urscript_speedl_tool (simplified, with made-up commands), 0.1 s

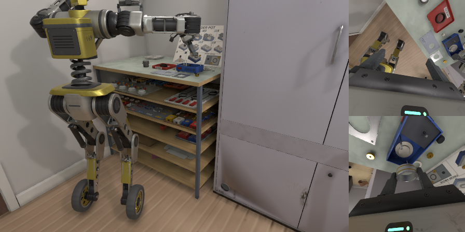R 113 187 1364, 44 90 7, -15 0 99, 53. L -252 -10 1361, 0 100 0, 100 0 2, 110. Base. Camera 1156, -1 41 91, 100 3 0

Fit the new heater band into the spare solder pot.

right: speedl(in_tool([0.044, 0.006, 0.070, 0.00, 0.00, 0.00]), a=5)
right: rq_move(156)
left: speedl(in_tool([0.000, 0.000, 0.000, 0.00, 0.00, 0.00]), a=5)
left: rq_move(0)
set_base([0.000, 0.000, 0.00])
